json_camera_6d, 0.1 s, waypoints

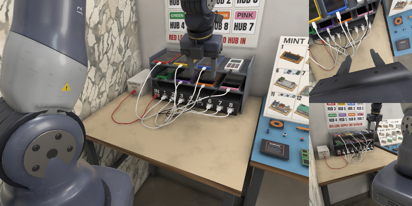R 152 -98 651, 21 69 69, 87 19 -45, 59. Base. Camera 471, -7 -87 -49
{"arm": {"position": [0.152, -0.098, 0.651], "rotation": [0.447, -0.695, 0.563, 0.870, 0.194, -0.452], "gripper": 0.059}, "base": [0.000, 0.000, 0.000]}

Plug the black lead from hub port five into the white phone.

{"done": true}
